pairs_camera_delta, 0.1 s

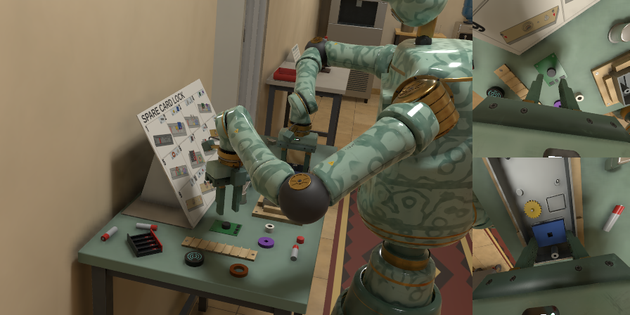R 173 38 1484, -8 92 37, -96 -17 20, 55. L -20 120 1183, -8 92 37, 86 -13 50, 32. Base. Camera 613, 8 -92 -37

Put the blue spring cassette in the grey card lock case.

R: position x=+0 y=+2 z=+2 rotation rx=+0.0 ry=+0.0 rz=-0.1 grip=-8 | L: position x=+0 y=+0 z=+0 | base forward=+0 left=+0 turn_left=+0.0
